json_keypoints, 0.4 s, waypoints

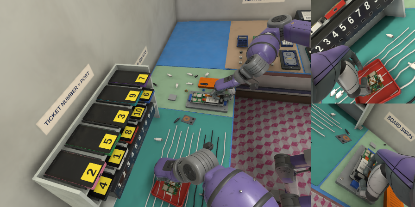R 467 -176 25, 4 0 -100, 100 -2 4, 6, tips 18 31 106, 18 61 107, 6 44 63, -11 43 56. L 619 243 62, 0 0 -100, -98 22 0, 12, tips 18 -28 107, 18 -66 108, 6 -44 74, -10 -40 66. Base. Camera 500 504 719, 28 -64 -71, -96 -25 -15
{"right": {"points": [461.9, -175.4, 145.3, 454.0, -175.5, 24.8, 480.4, -176.1, 26.0], "thumb": [17.9, 31.2, 106.1], "index": [18.1, 61.0, 106.9], "middle": [6.2, 44.4, 62.8], "ring": [-10.7, 42.6, 55.7]}, "left": {"points": [619.1, 243.3, 182.4, 603.6, 246.9, 62.4, 634.9, 239.9, 62.4], "thumb": [17.6, -27.8, 106.6], "index": [17.9, -65.8, 107.7], "middle": [6.5, -43.7, 74.4], "ring": [-10.3, -39.9, 65.8]}, "base": [0.0, 0.0, 0.000]}

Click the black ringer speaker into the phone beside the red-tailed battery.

{"right": {"points": [444.8, -180.6, 152.1, 435.2, -180.6, 31.6, 464.9, -181.5, 32.9], "thumb": [17.8, 29.9, 106.2], "index": [18.1, 64.0, 106.9], "middle": [6.2, 44.4, 68.9], "ring": [-9.7, 40.2, 62.2]}, "left": {"points": [619.2, 243.3, 182.4, 603.8, 246.9, 62.4, 635.0, 240.1, 62.4], "thumb": [17.6, -27.3, 106.5], "middle": [6.5, -43.8, 74.6], "ring": [-10.3, -39.9, 65.9]}, "base": [0.0, 0.1, 0.000]}
